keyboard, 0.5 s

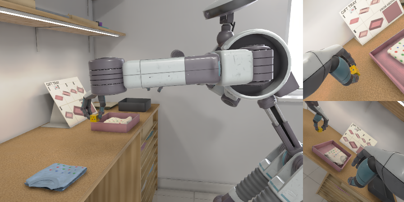R 16 216 1686, -14 99 0, -99 -14 5, 45, tips 21 25 153, 30 91 155, 6 91 155. L -292 311 1340, 1 100 0, 95 -1 -30, 31, tips 22 -31 153, 30 -83 154, 6 -83 154. Base. Camera 428, 0 17 98, 100 0 0

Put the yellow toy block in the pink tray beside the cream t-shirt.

L> d39 f2 w82 q3 j1 x15
